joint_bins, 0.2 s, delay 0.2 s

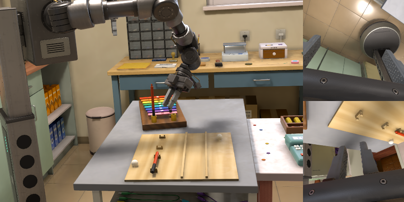R joints 98 28 -147 82 -74 39 -61, 407 -416 933, -64 -12 -76, 19 -98 0, 24. L joints 129 38 -124 109 -72 25 136, 498 307 1156, 0 0 -100, -34 -94 0, 110. Torso joints 815. Base. Camera -385 -1871 1413, 43 86 -27, 89 -46 -7

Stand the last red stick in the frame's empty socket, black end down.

131 153 128 146 128 92 107 55 128 128 128 128 128 128 128 255 128 128 128 128
